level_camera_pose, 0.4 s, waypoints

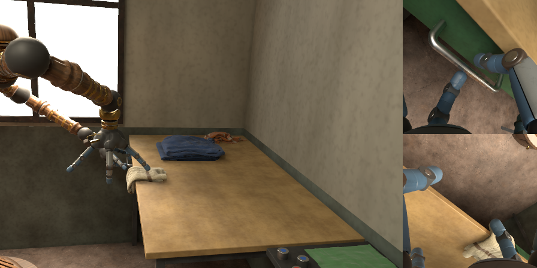R -317 546 1361, 0 100 0, -23 0 97, 112, tips 0 -66 179, 144 0 159, 0 66 179, -146 0 158. L -386 762 2100, 81 56 17, 55 -83 12, 23, tips 0 22 179, 143 0 161, 0 -21 179, -146 0 158. Base. Camera 1484, 2 26 97, 100 -7 0
R421637590500600500477500597112t500500500i500500500m500500500r500500500 L403691775581556517555417512023t500500500i500500500m500500500r500500500 B500500500

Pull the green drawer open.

R421637590499600500477500597112i503500498 L405691776581556518554417512024i504500496r499500500
